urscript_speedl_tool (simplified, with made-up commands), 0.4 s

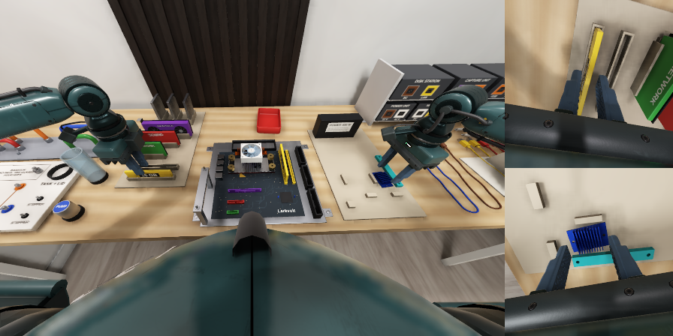R 399 380 307, 0 100 0, -15 0 99, 51. L -318 366 311, 0 100 1, -2 -1 100, 21. Base. Head 0 50. Camera 428, 0 77 64, 100 0 0

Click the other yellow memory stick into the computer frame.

right: speedl(in_tool([0.000, 0.000, 0.000, 0.00, 0.00, 0.00]), a=5)
right: rq_move(138)
left: speedl(in_tool([0.000, 0.001, 0.057, 0.00, 0.00, 0.00]), a=5)
left: rq_move(207)
set_base([0.000, 0.000, 0.000])
set_head([0.00, 0.00])
